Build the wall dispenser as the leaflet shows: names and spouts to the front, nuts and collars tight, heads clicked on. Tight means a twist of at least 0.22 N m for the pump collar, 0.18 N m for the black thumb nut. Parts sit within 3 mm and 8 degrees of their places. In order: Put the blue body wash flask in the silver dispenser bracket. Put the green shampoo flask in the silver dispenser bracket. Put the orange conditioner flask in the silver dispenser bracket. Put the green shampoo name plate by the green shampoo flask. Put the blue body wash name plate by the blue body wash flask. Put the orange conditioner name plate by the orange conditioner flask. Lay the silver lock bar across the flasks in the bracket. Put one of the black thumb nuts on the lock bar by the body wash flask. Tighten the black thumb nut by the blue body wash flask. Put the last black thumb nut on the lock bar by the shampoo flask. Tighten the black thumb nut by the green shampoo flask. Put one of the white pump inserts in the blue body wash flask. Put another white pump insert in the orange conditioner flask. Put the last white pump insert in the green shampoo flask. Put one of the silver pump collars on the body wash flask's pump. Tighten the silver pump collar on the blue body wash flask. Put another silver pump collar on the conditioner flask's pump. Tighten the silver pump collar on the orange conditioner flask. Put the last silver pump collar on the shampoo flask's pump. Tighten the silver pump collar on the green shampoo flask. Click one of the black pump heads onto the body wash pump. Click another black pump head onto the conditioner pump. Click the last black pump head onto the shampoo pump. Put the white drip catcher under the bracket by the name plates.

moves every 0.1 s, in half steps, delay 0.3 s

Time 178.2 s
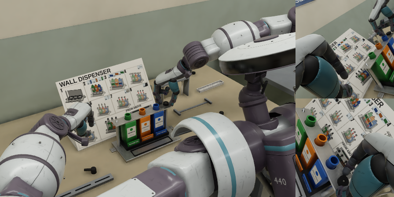C531 R519677541500600500408500539014t521534653i523582655m509555591e652600556 L448664474510587548481550415004t521459653i524424655m508446593e448616315

R499500498501590502500t500503499i500495499m500500499
R499498496502594499500t501507498i501491497m500499496e402476507
R500498494502596499500t501510497i502488496e389462500
R498500494503596497500m500500496e379450490
R499498496502596495500t502509498i502488497m500500496e379460486
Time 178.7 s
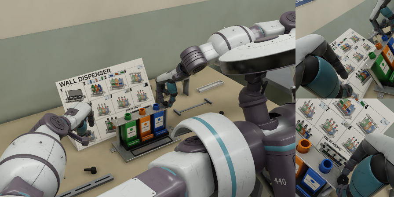C531 R520677540499600498445501583009t521538653i523580655m509554592e638605560 L448664474510587548481549415004t521459653i524424655m508446593e448616315

R498498494502596495500m500500496e384454478
R499498496500596496500i501489497m500500496e391444467
R497498497500590496500m500500496e406438461
R497498497502556495500m500500496e439454470
R499498496500520496500
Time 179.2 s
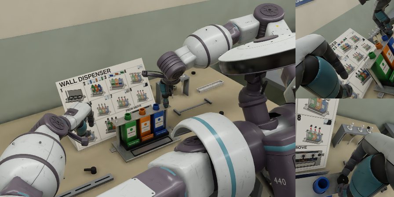C531 R519677540498600499531502595007t521540652i524580655m509554586e610593555 L448664474510587548481549415004t521459653i524424655m508446593e448615315

R501498497499504498500m500501497
hold
hold
R499500498502498499500t501506499i501491498m500501499
R499500498500494500500t500502499i500497499m500500501
